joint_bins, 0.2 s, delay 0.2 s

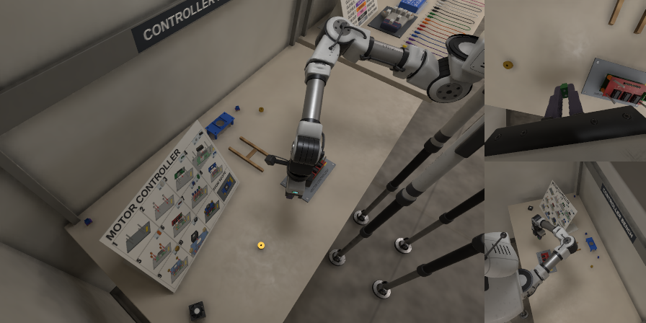R joints -20 103 -106 101 -80 72 89, 433 478 114, 1 1 -100, 48 -88 0, 12. Torso joints 685. Base. Camera 302 909 900, 34 -45 -83, -78 -63 2

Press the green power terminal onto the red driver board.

152 137 132 156 129 123 151 0 128 128 128 128
